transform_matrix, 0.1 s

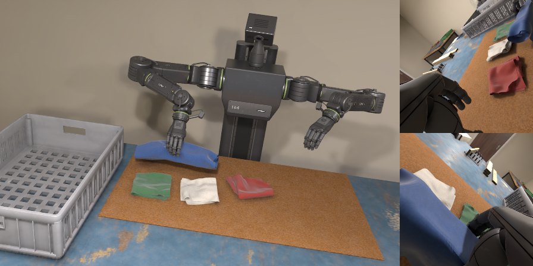R 464 -262 84, 7 -1 -100, 100 -3 7, 58, tips 16 -2 105, 17 69 106, 3 68 106, -10 68 102, -23 64 91. L 445 232 178, 13 -11 -99, -75 63 -17, 40, tips 13 -13 104, 18 -66 105, 3 -65 105, -11 -66 102, -23 -68 92. Base. Camera 1856 -92 807, -91 -6 -41, -11 99 10
right matrix: 0.034 0.997 0.068 0.464 0.999 -0.034 -0.006 -0.262 -0.004 0.068 -0.998 0.084; gripper: 0.058; thumb: 0.016 -0.002 0.105; index: 0.017 0.069 0.106; middle: 0.003 0.068 0.106; ring: -0.010 0.068 0.102; little: -0.023 0.064 0.091
left matrix: -0.644 -0.754 0.127 0.445 -0.765 0.634 -0.114 0.232 0.006 -0.171 -0.985 0.178; gripper: 0.040; thumb: 0.013 -0.013 0.104; index: 0.018 -0.066 0.105; middle: 0.003 -0.065 0.105; ring: -0.011 -0.066 0.102; little: -0.023 -0.068 0.092
base: 0.000 0.000 0.000

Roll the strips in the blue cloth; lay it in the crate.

right matrix: 0.034 0.997 0.072 0.465 0.999 -0.034 -0.007 -0.263 -0.005 0.072 -0.997 0.094; gripper: 0.044; thumb: 0.014 0.034 0.101; index: 0.017 0.051 0.102; middle: 0.004 0.057 0.103; ring: -0.010 0.064 0.102; little: -0.023 0.063 0.091
left matrix: -0.644 -0.754 0.128 0.445 -0.765 0.634 -0.115 0.232 0.006 -0.172 -0.985 0.177; index: 0.018 -0.065 0.106; middle: 0.003 -0.066 0.105; ring: -0.010 -0.067 0.102
